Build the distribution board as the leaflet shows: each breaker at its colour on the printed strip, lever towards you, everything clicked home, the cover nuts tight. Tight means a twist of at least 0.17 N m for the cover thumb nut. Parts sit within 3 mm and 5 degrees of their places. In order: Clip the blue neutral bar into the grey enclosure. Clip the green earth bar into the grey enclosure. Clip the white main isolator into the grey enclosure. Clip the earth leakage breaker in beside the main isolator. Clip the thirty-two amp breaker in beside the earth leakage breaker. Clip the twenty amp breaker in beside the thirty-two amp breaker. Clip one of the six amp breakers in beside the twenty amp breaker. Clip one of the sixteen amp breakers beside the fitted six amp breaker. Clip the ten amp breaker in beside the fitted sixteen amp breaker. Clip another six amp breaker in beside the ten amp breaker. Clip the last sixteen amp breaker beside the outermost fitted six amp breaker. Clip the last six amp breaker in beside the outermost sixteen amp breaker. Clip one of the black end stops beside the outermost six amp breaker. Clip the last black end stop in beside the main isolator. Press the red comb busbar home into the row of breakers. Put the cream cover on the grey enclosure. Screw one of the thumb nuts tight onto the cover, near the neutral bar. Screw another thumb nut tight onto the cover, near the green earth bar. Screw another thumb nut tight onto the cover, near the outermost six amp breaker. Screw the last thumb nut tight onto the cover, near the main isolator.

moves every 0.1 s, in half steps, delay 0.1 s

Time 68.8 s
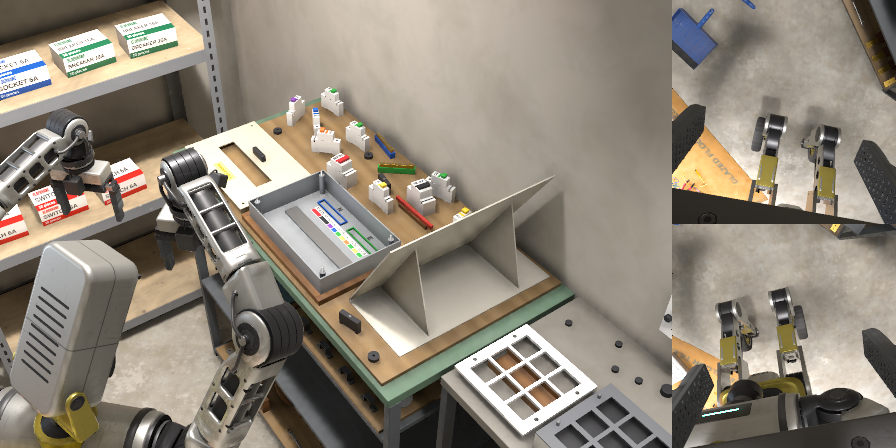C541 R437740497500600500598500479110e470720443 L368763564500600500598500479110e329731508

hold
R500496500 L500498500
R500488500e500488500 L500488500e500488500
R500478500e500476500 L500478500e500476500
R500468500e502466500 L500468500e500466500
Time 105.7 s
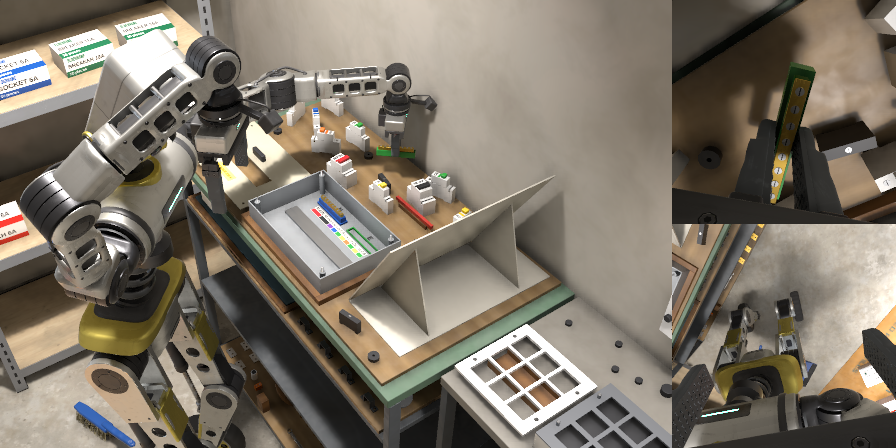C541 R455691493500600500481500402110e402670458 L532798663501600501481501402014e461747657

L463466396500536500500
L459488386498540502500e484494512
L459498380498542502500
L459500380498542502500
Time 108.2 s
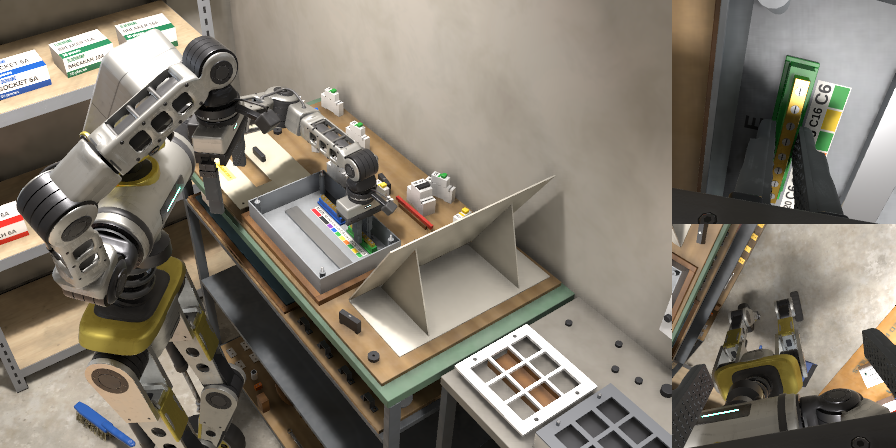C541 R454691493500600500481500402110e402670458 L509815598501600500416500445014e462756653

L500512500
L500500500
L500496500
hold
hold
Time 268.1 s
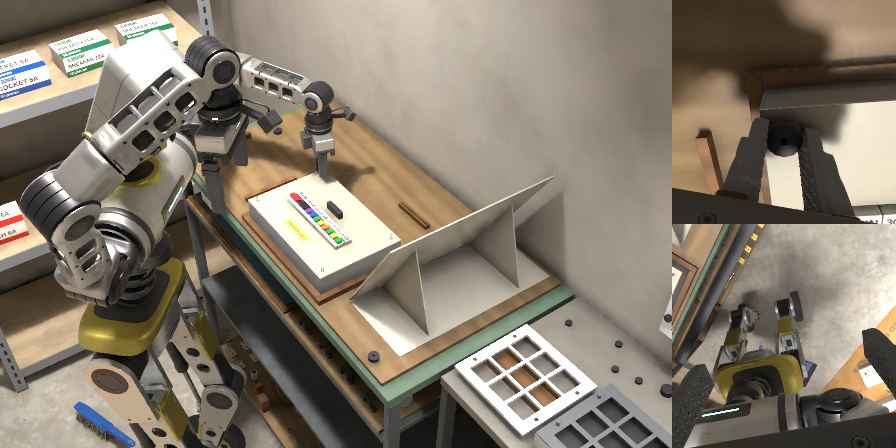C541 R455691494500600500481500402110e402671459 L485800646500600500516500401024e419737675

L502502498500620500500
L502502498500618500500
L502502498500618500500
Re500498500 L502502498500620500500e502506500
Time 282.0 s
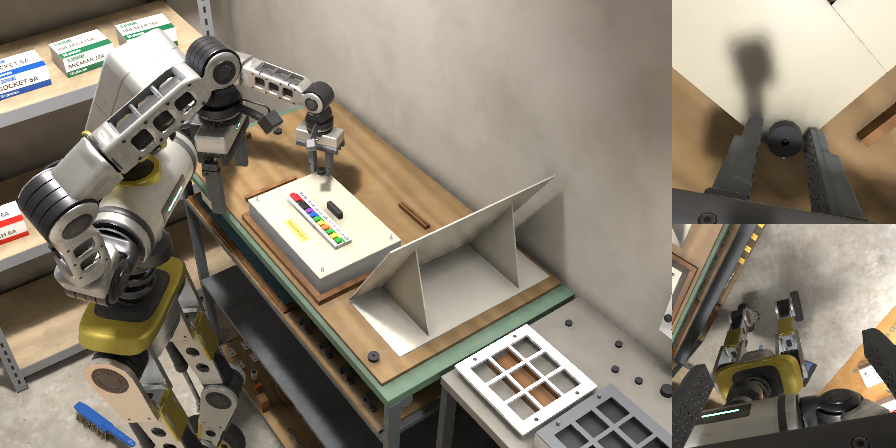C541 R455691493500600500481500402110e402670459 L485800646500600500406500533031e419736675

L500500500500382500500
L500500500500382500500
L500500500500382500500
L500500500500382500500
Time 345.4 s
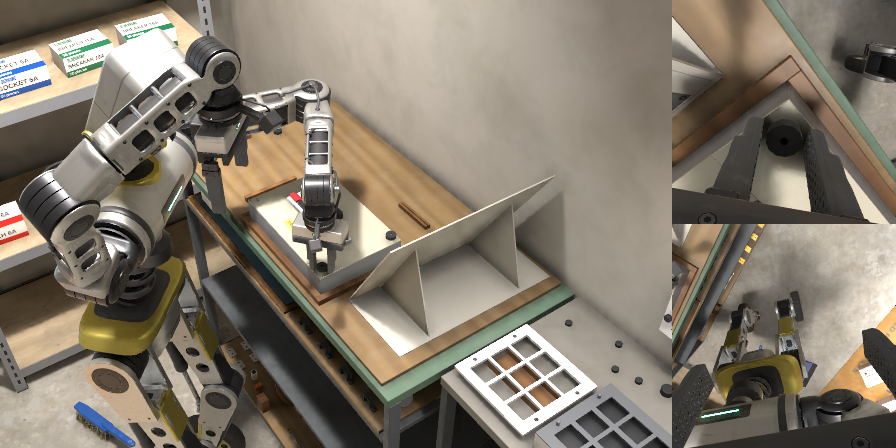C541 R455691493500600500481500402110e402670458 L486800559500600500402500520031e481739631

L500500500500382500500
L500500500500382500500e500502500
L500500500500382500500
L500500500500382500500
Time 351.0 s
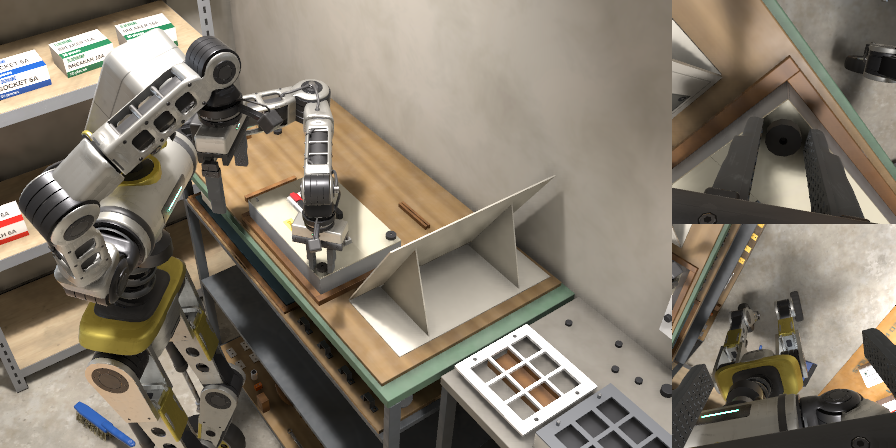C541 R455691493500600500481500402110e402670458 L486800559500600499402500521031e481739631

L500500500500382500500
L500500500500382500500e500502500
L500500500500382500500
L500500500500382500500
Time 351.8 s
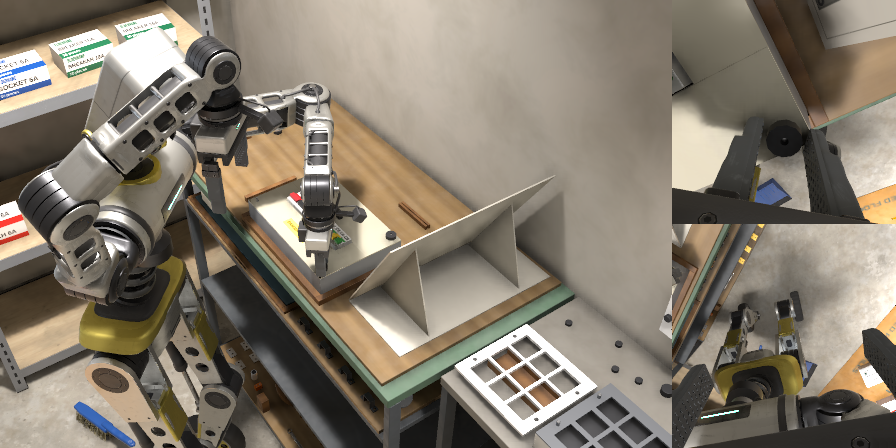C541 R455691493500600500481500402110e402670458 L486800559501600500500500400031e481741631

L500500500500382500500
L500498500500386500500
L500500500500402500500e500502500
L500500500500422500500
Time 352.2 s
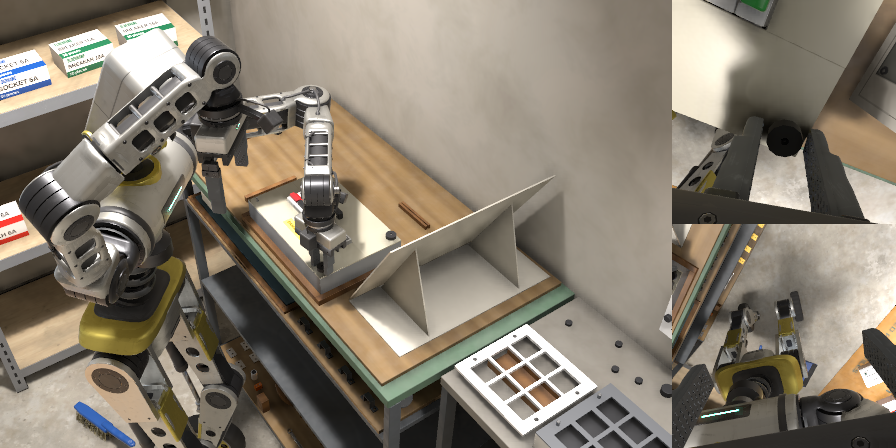C541 R455691493500600500481500402110e402670458 L486800559500600500576500435031e481742631

L500500500500456500500
L500500500500484500500
hold
hold
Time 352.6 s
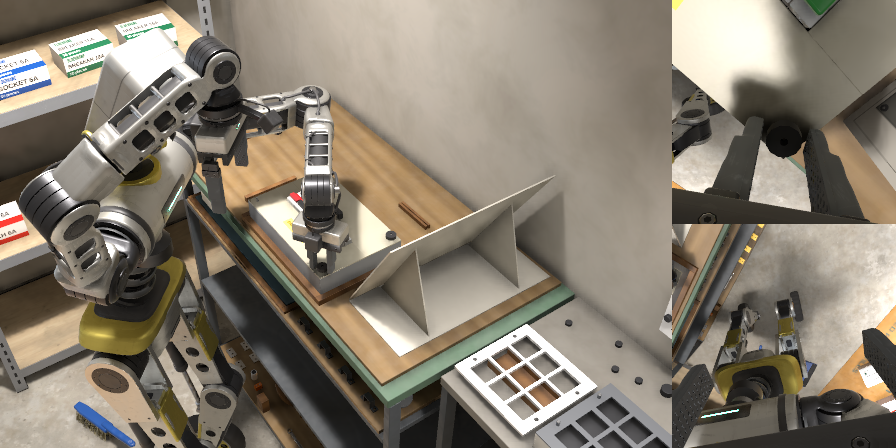C541 R455691493500600500481500402110e402670458 L486800559500600501591500459031e481743631

L500502500498532500487
L500502500498566500500
L500500500500592500500
L500500500500608500500e502488496
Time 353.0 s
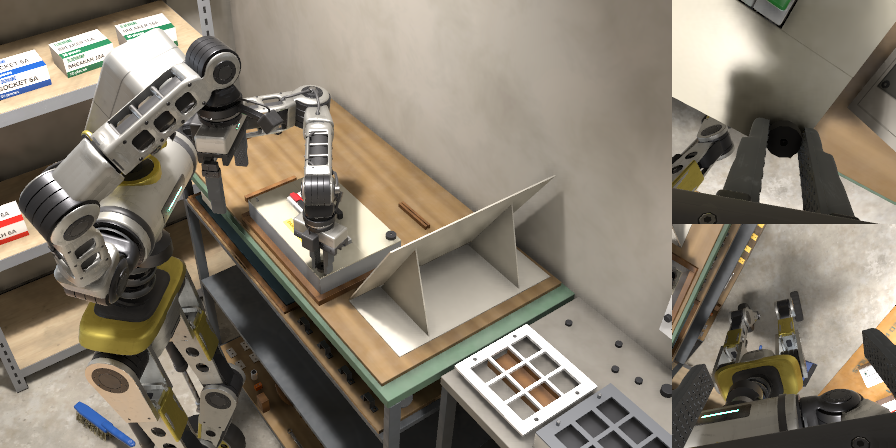C541 R455691493500600500481500402110e402670458 L486800559500600500573500432023e481743631

L500500500500616500495
L498500500500618500500
L498500500500618500500
L498500500500618500500
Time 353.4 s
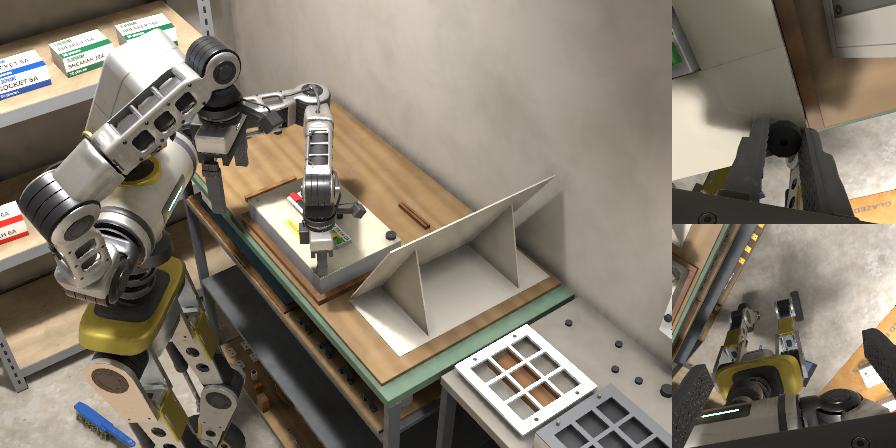C541 R455691493500600500481500402110e402670458 L486800559500600500495500400023e481741631

L498500502502618500500e502488496
L498500502502618500500
L500500502502618500500
L500500502502618500500
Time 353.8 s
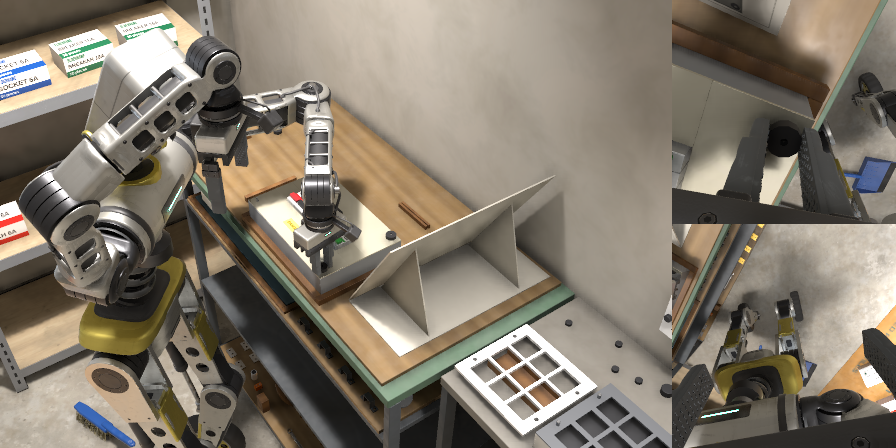C541 R455691493500600500481500402110e402670458 L486800559500600500419500441023e481740631

L500500502502618500500
L500500502502618500500e502490496
L500500502500618500500
L500500502500618500500
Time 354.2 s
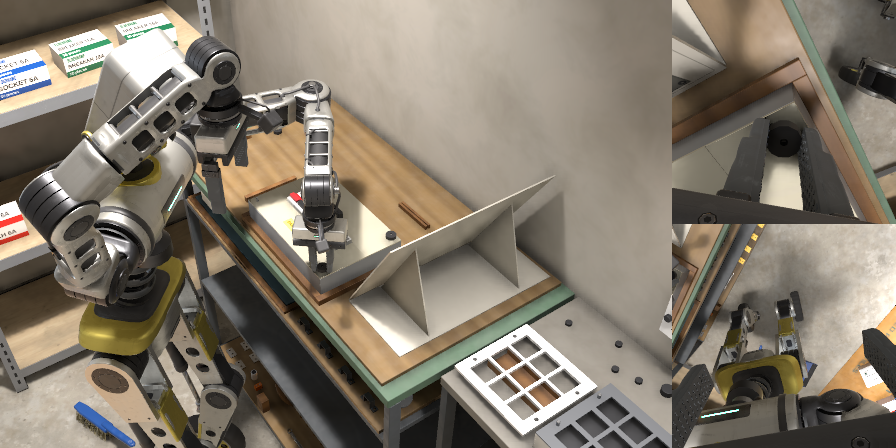C541 R455691493500600500481500402110e402670458 L486800559500600500403500526023e482739631

L500500502502618500500
L500500502502618500500e502492496
L500500502500618500500
L500500502500618500500
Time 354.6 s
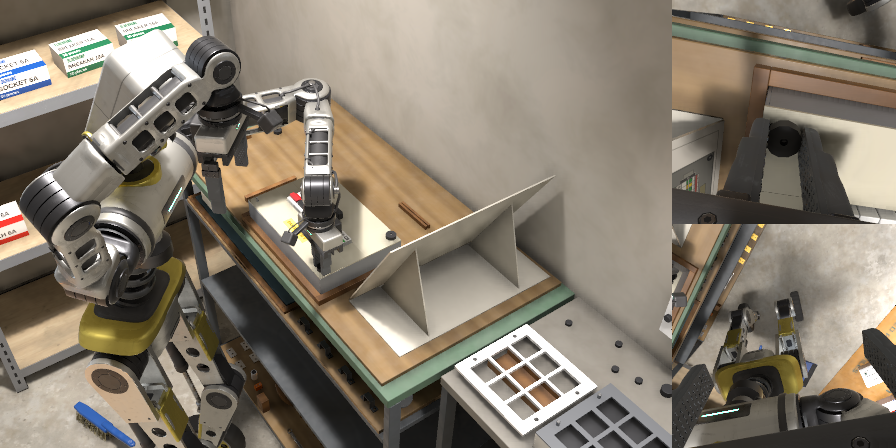C541 R455691493500600500481500402110e402670458 L486800559500600500459500591023e482738631

L500500502500618500500e500492498
L502500500500618500500
L502500500500618500500
L502500500500616500500
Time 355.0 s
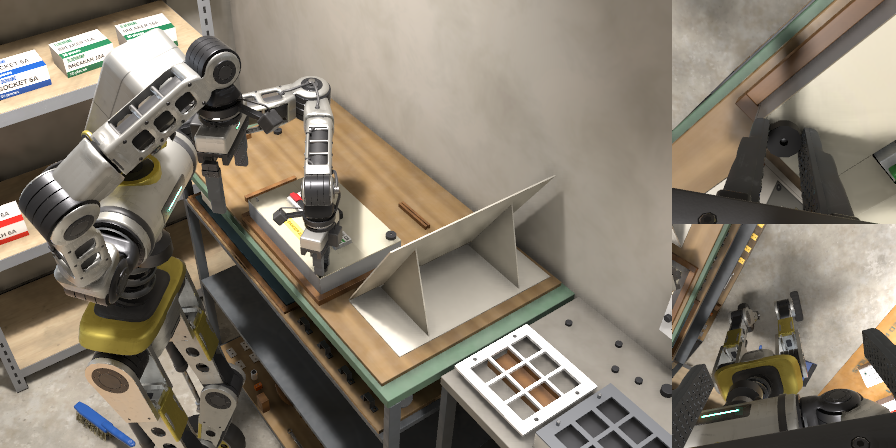C541 R455691493500600500481500402110e402670458 L486800559500600500545500589023e482737631

L500500500500600500500
L500500500500572500510e502492500
L500500500500514500508
L500500500500454500500
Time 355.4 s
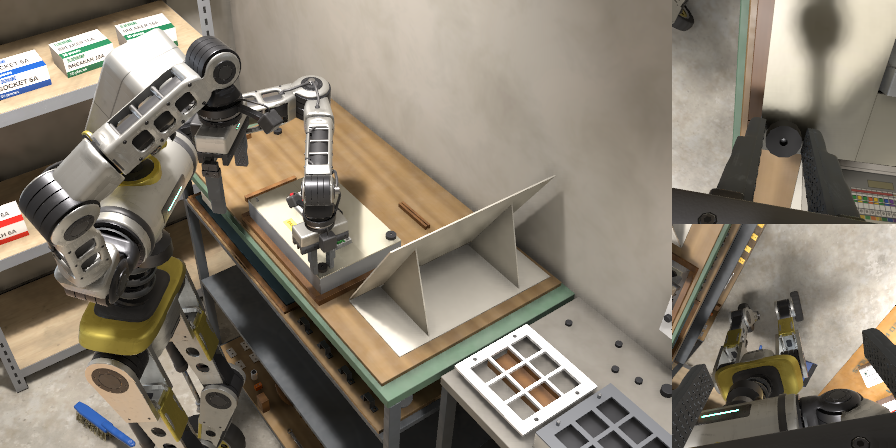C541 R455691493500600500481500402110e402670458 L486800559500600500589500546033e482736631

L500500500500412500500
L500500500500392500500
L500500500500384500500e500498502
L500500500500382500500
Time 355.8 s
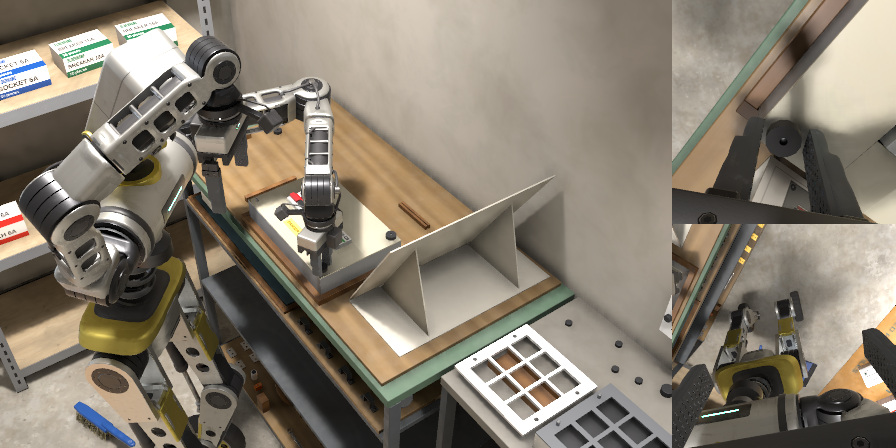C541 R455691493500600500481500402110e402670458 L486801559500600500541500591031e482737631

L500500500500382500500
L500500500500382500500
L500500500500382500500
L500500500500382500500e500502500
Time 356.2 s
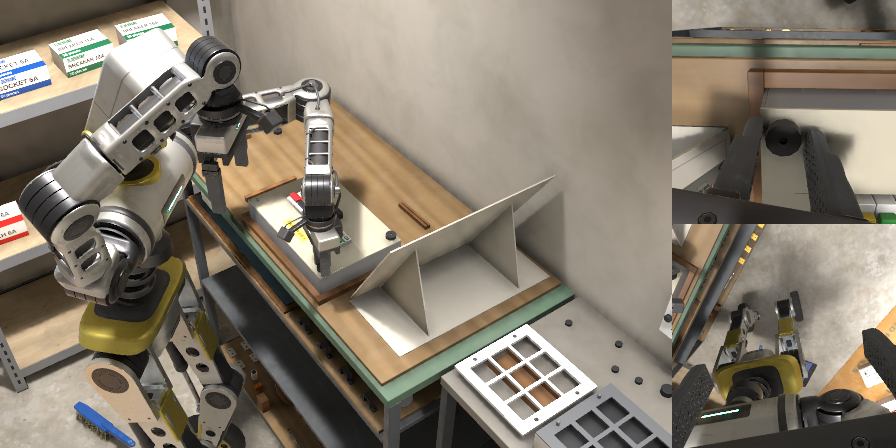C541 R455691493500600500481500402110e402670458 L486800559500600500454500589031e481738631

L500500500500382500500
L500500500500382500500
L500500500500382500500e500502500
L500500500500382500500
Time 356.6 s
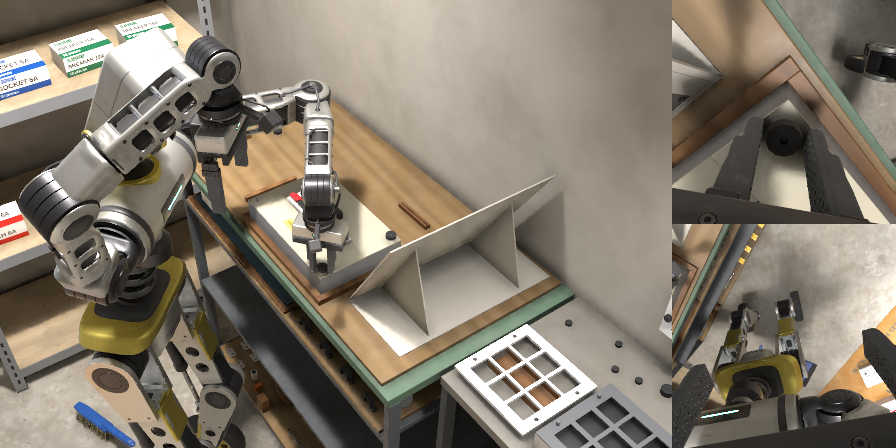C541 R455691493500600500481500402110e402670458 L486800559500600500402500521031e481739631

L500500500500382500500
L500500500500382500500
L500500500500382500500e500500502
L500500500500382500500
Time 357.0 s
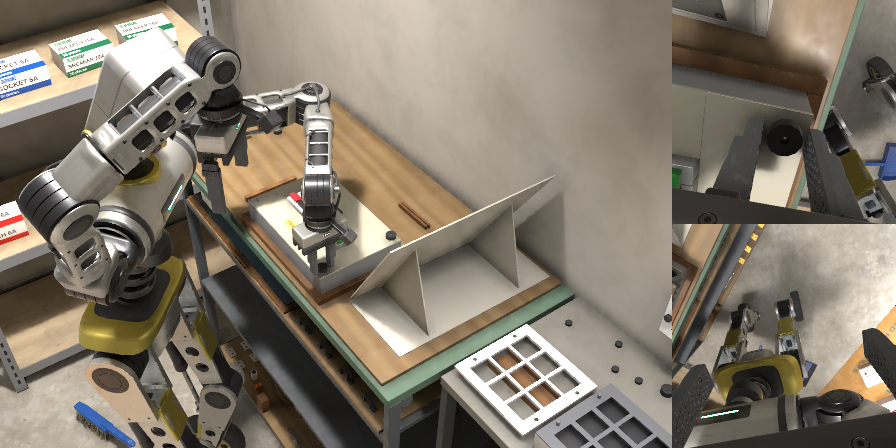C541 R455691493500600500481500402110e402670458 L486800559500600500422500437031e481740631

L500500500500384500500
L500500500500382500500
L500500500500382500500e500504500
L500500500500382500500
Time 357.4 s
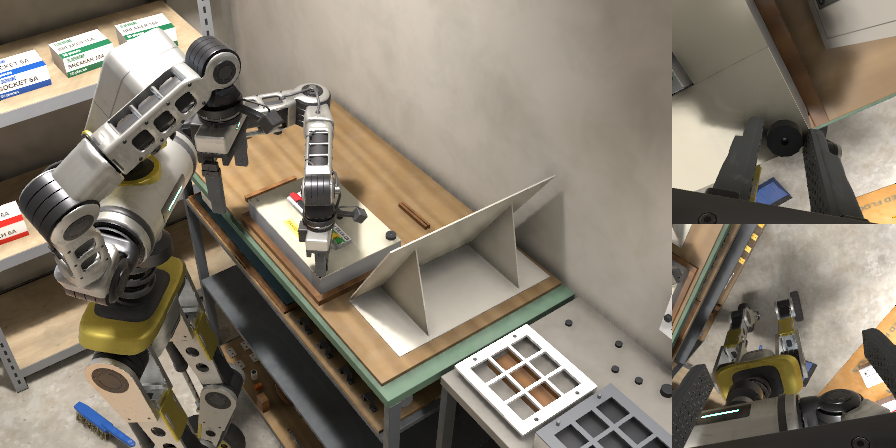C541 R455691493500600500481500402110e402670458 L486800559500600500500500400031e481741631

L500500500498382500500
L500500500498386500500e498504504
L500500500500400500500
L500500500500422500500
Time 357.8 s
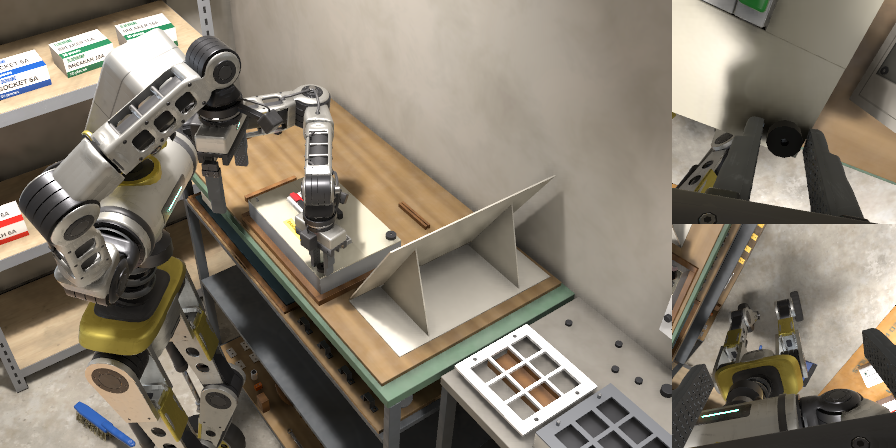C541 R455691494500600500481500402110e402670458 L486800559500600500576500435031e481742631

L500500500500456500500
hold
L500500500500498500500
hold
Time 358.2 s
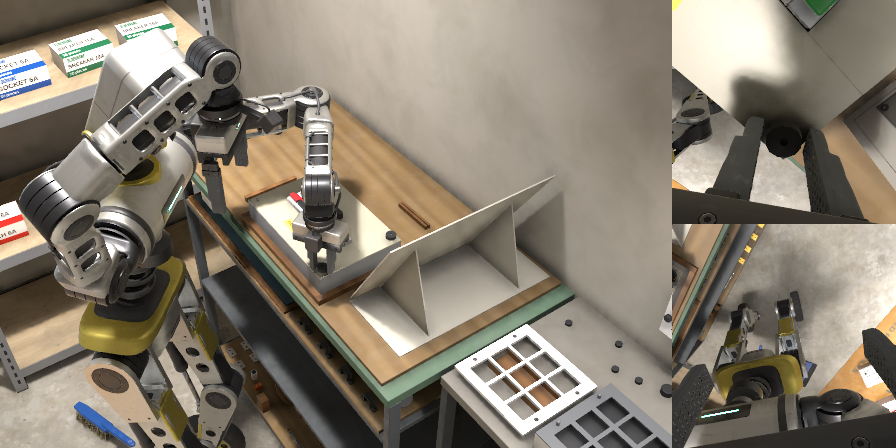C541 R455691493500600500481500402110e402670458 L486800559500600500591500458031e481743631

L500500498500506500487
L500502498500532500500
L500504498500562500500
L498504498500588500500e502490498
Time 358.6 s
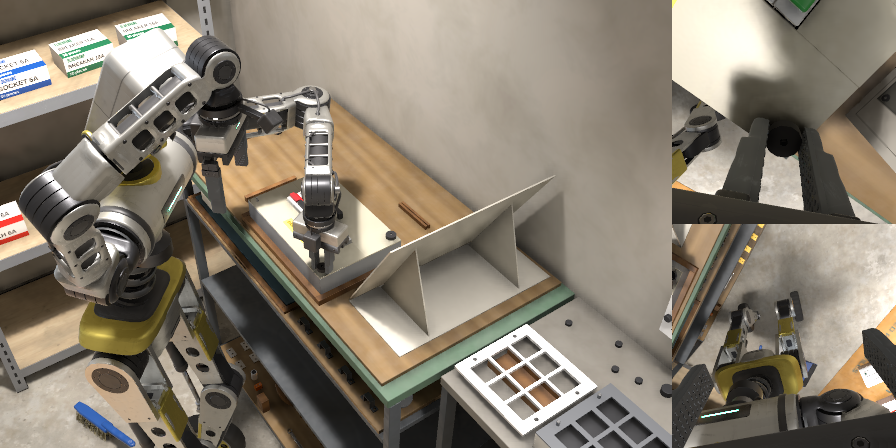C541 R455691494500600500481500402110e402670458 L486800559500600500583500444024e481743631

L498504498500608500500
L498504498500618500500
L498504500500620500500
L498504500500620500500e502492498
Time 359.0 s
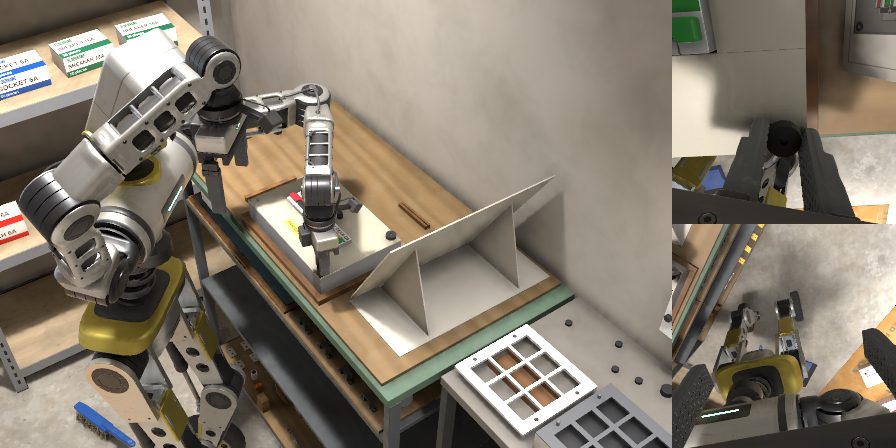C541 R455691494500600500481500402110e402670458 L486800559500600500518500402023e481741631

L498504500500620500500
L498504500500620500500
L498504500502618500500
L498504500502618500500e502492498
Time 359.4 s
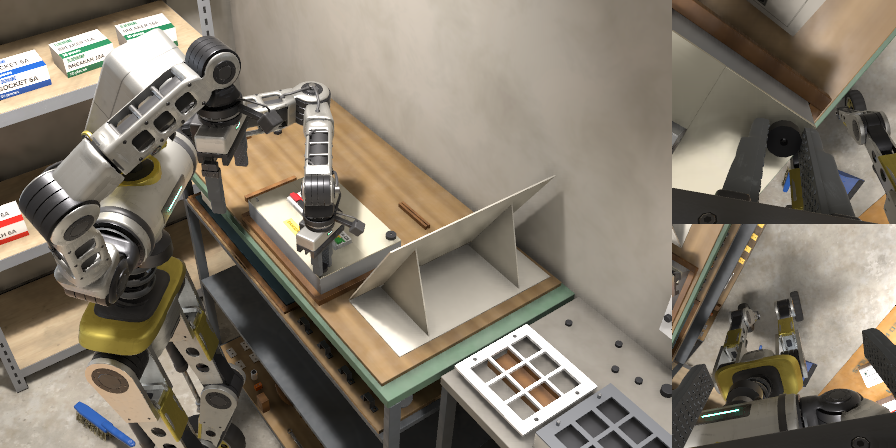C541 R455691493500600500481500402110e402670458 L486800559500600499435500424023e481740631

L498504500500620500500
L498504500500620500500
L500504502500620500500
L500504502502620500500e502490496
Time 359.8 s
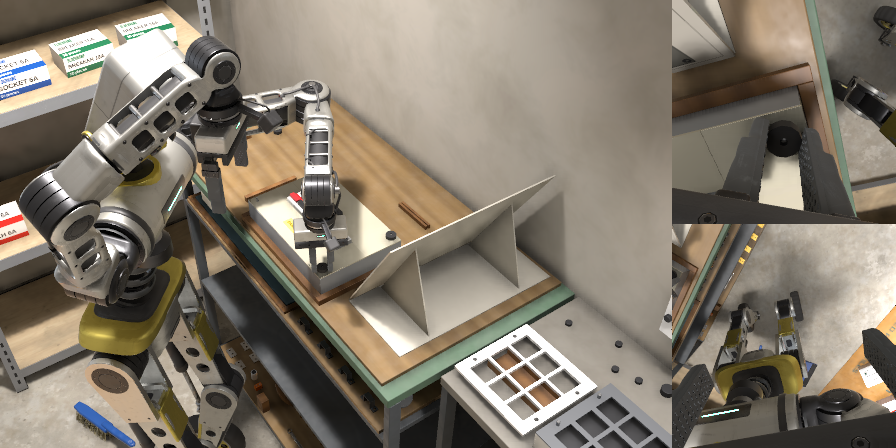C541 R455691493500600500481500402110e402670458 L486800559500600499400500503023e481739631

L500504502502618500500
L500504500500618500500
L500504500500620500500
L500504500500620500500
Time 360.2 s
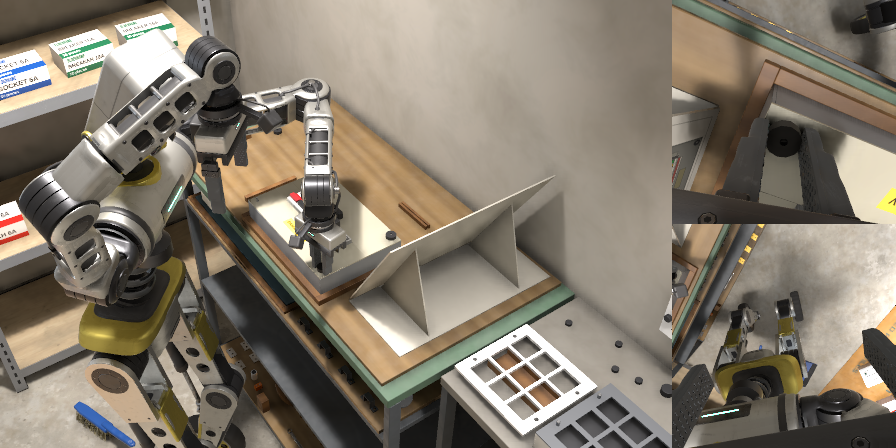C541 R455691493500600500481500402110e402670458 L486800559500600500439500579023e482738631

L500504500500618500500e502490498
L500504500500618500500
L500502500500620500500
L500502500500620500500
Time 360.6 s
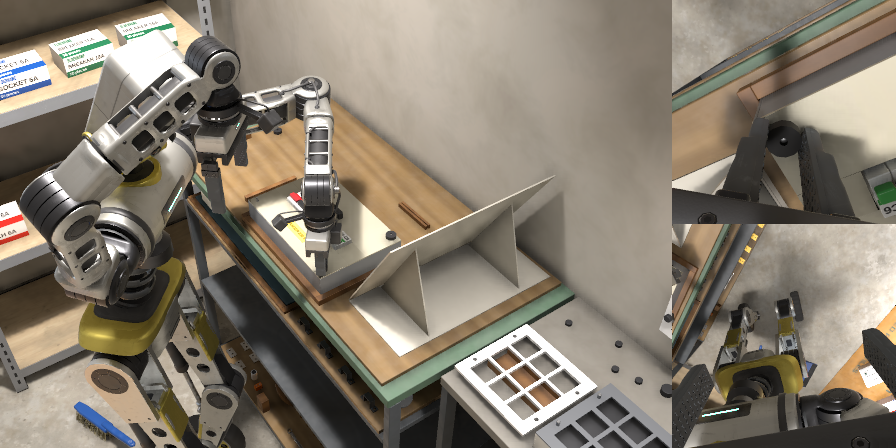C541 R455691493500600500481500402110e402671459 L486800559500600500523500597023e482737631

L500502500500616500500
L500502500500600500500e502494498
L500502498500574500510
L500502498500514500507
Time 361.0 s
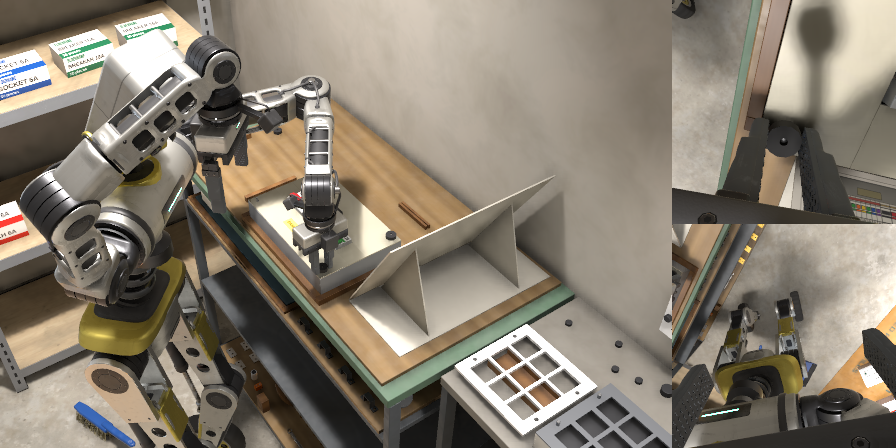C541 R455691494500600500481500402110e402670459 L486801559500600500586500552023e482736631

L500502498500454500500
L500500500500412500500
L500500500500390500500
L500500502500384500500e500498498
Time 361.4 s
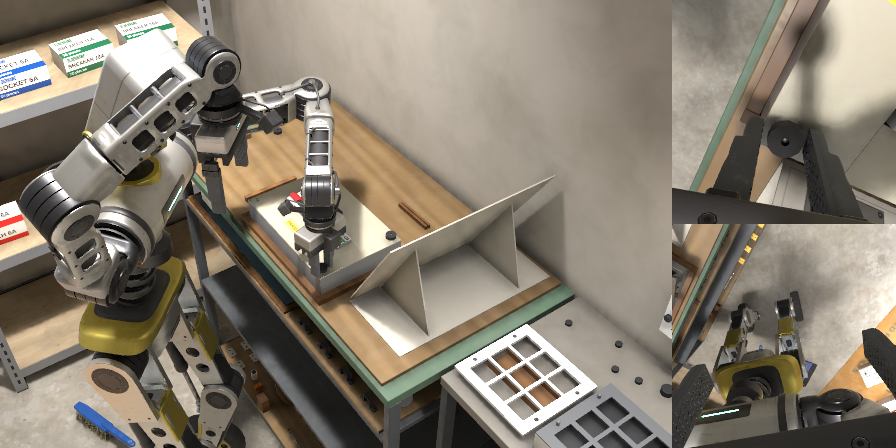C541 R455691493500600500481500402110e402670458 L486801559500600500559501581030e482737630

L502500502502382500500
L500500500500382500500
L500500498500382500500
L500500500500382500500
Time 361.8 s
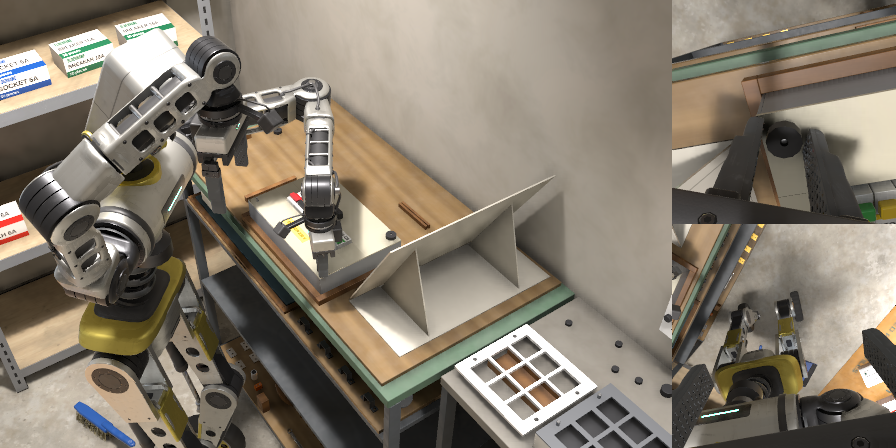C541 R455691493500600500481500402110e402670458 L486801559500600500475500597030e482738631

L500500500500382500500e500500500
L500500500500382500500
L500500500500382500500
L500502500500382500500
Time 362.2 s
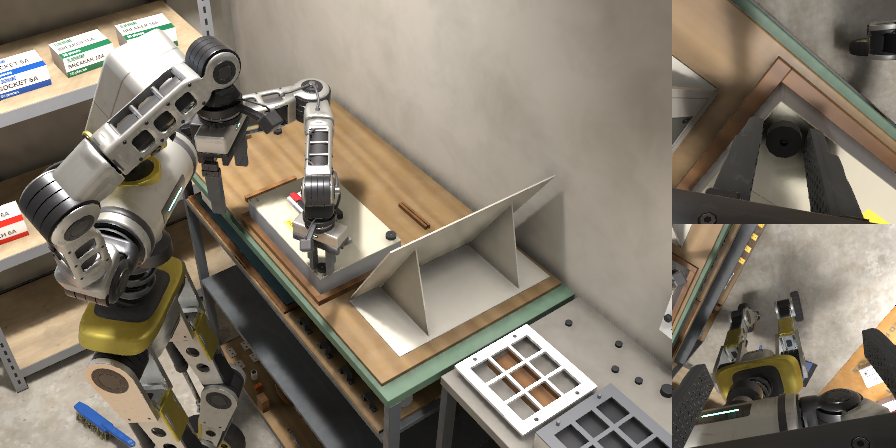C541 R455691493500600500481500402110e402670458 L486801559500600500409500541030e481738631

L500500500500382500500e500500500
L500500500500382500500
L500500500500382500500
L500500500500382500500
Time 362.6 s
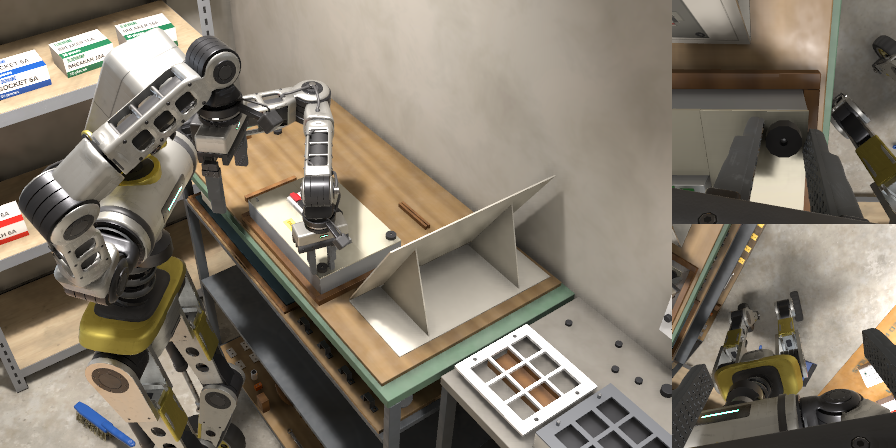C541 R455691493500600500481500402110e402670458 L486801559500600500411500455030e481739631

L500500500500382500500e500504500
L500500500500382500500
L500500500500382500500
L500500500500382500500e500500502
